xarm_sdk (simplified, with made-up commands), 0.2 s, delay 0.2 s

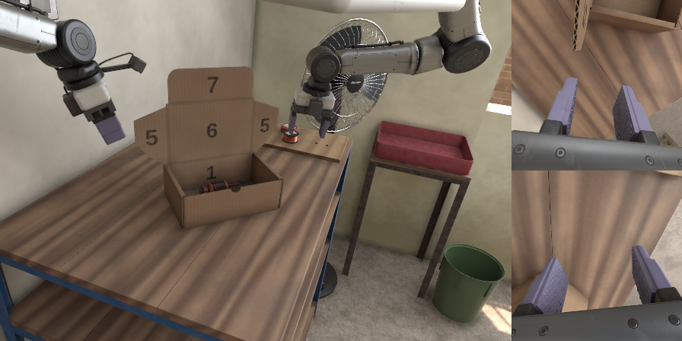R 260 -274 960, 8 3 -100, -67 -74 -7, 73. L 364 202 1025, -9 -33 -94, -96 28 0, 43. Base. Camera -322 477 1329, 63 -62 -47, -67 -74 8
right.set_servo_cartesian([260.1, -274.2, 960.4, -175.9, -2.4, -42.0])
right.set_gripper_position(656)
left.set_servo_cartesian([364.3, 201.7, 1024.6, -179.8, -20.0, -106.3])
left.set_gripper_position(384)
base.move(0.0, 0.0, 0.0)

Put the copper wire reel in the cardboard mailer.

right.set_servo_cartesian([342.9, -343.7, 956.7, -179.1, -0.6, -21.2])
left.set_servo_cartesian([363.9, 201.8, 1024.3, -179.8, -20.0, -106.3])
base.move(-0.1, 0.2, 0.0)
